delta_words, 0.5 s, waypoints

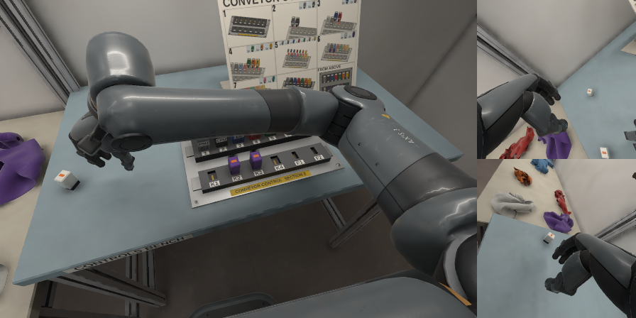R -246 340 261, 1 100 0, -96 1 28, 43, tips 17 17 123, 26 76 124, 6 76 125, -13 40 67. L -395 136 343, 0 100 0, 21 0 -98, 42, tips 16 -17 123, 26 -76 124, 6 -76 125, -13 -40 67. Base. Camera 1316, 0 79 62, 100 0 0

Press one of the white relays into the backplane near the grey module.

R left 140 down 10 near 2 tipleft 1 open 1t500500500i500501500m500501500r500500500 L right 0 tipaway 0 open 1t500500500i500500500m500499499r500500500 B500500500
